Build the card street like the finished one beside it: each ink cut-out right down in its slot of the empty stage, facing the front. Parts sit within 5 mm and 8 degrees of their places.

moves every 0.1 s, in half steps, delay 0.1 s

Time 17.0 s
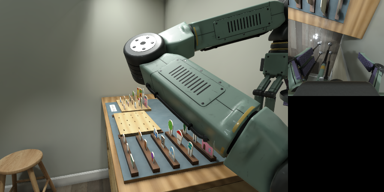C513 R589537365500600500587500550120e503502359

hold
B500501499
B500505497
B501511495
B502517492
B503522489
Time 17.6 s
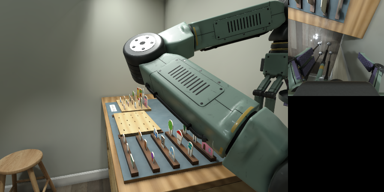C513 R588537364500600500587500549120e502502359

B503527486
B503531484
B503535482
B504538480
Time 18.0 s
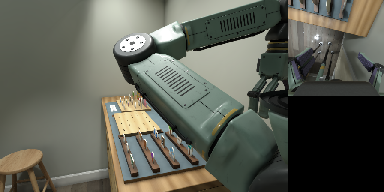C513 R583537360500600500589500546120e496502357

B505540479
B505542478
B505544478
B505545477
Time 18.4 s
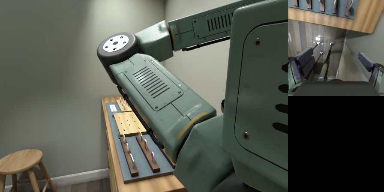C513 R574537353500600500591500541120e488502356

B505544477
B504541478
B504540479
B504538481
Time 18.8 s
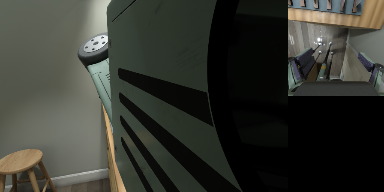C513 R564537346500600500594500534120e478502355

B504534482
B503531484
B503527486
B502523488
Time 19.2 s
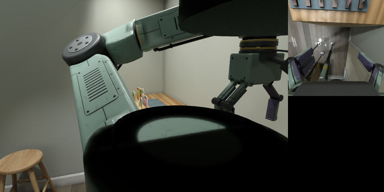C513 R556537341500600500596500529120e471502354

B502517491
B501512494
B501506497
B500504498
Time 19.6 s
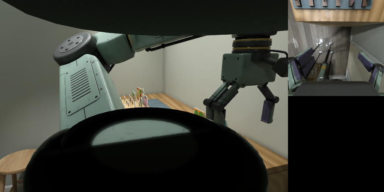C513 R551537338500600500596500526120e467502354

B502506495
B504512491
B506520486
B507526482
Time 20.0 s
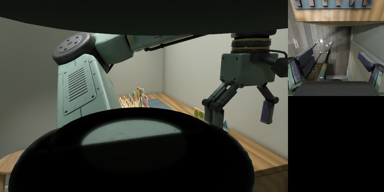C513 R550537338500600500597500525120e466502355

B509532477
B511535474
B512539472
B513540471
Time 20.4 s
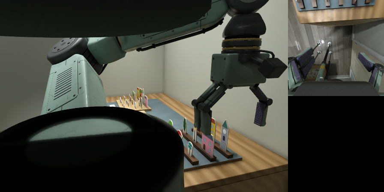C513 R544537336500600500598500519120e461502358

B513542469
B513542469
B512540471
B512538472
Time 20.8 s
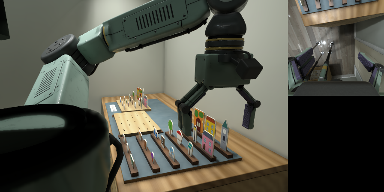C513 R536537334500600500599500510120e455502363

B511534475
B509529479
B507524482
B505518487
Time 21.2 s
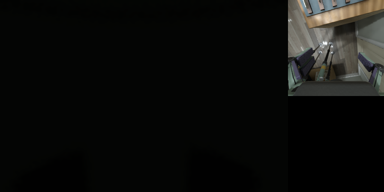C513 R529537333500600500600500504120e450502368

B503512492
B502505496
B503504496
B506509492
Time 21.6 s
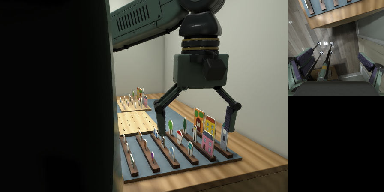C513 R526537332500600500600500500120e448502370

B511517486
B516524481
B520530476
B524535472
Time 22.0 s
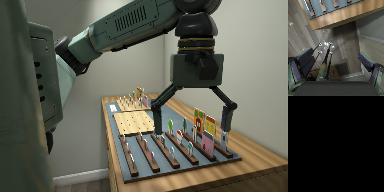C513 R523537334500600500600500496120e447502375

B526538468
B528540467
B528541466
B527539467
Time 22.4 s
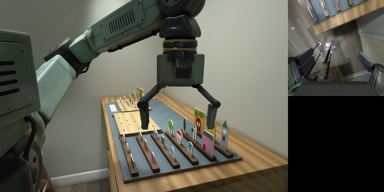C513 R517537339500600500599500487120e445502386

B526537469
B524534472
B520529476
B515523481
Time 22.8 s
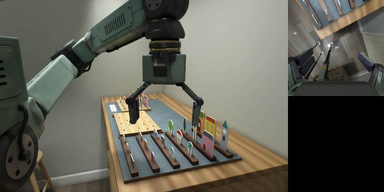C513 R511537345500600500598500478120e443502398

B511517486
B507510492
B504504496
B504504496
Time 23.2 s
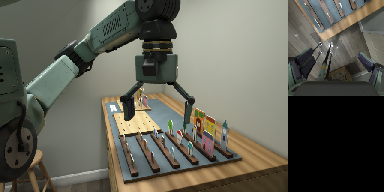C513 R508537348500600500597500474120e443502404

B509510492
B517518487
B524525483
B529530479
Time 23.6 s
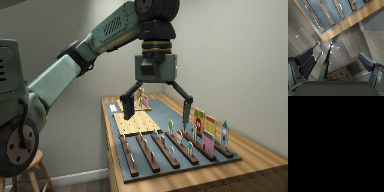C513 R507536350500600500596500472120e443502408

B533535475
B536538472
B539540471
B540541470
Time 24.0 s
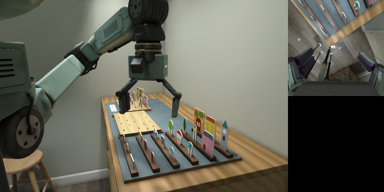C513 R503537361500600500594500465120e443502423

B540541470
B538540471
B536537473
B532533476
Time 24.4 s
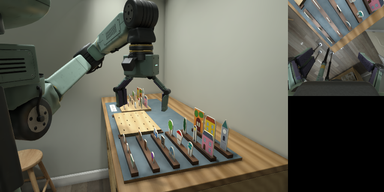C513 R499537374500600500590500457120e445502441

B529530478
B524526482
B518519486
B512512491
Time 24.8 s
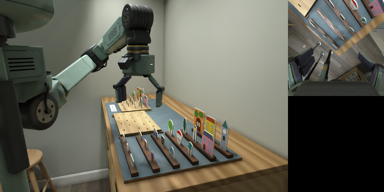C513 R497537383500600500588500452120e447502455

hold
hold
hold
hold
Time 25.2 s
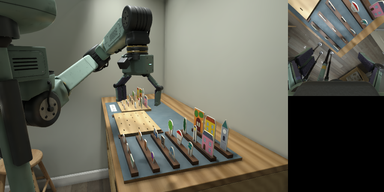C513 R496537387500600500587500450120e448502458

hold
hold
hold
R494506511500492500460
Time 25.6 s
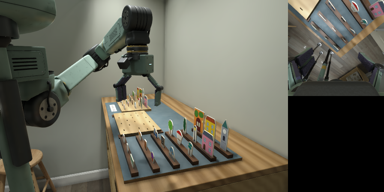C513 R496537387500600500587500450120e448502458

R488512523500482500460
R479522539500474500460
R473528549500468500460
R470530554500466500460
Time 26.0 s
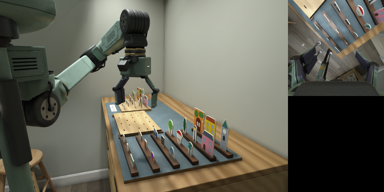C513 R494539391500600500592500460105e442504461

R469532556500464500460
R469534556500466500460
R469536556500466500460
R471538553500466500460
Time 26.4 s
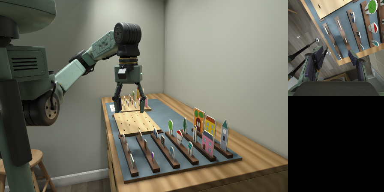C513 R488545401500600500598500482073e427509466

R474544547502466501460
R477552542502464501465
R481556535500466500500
R487558525500472500500
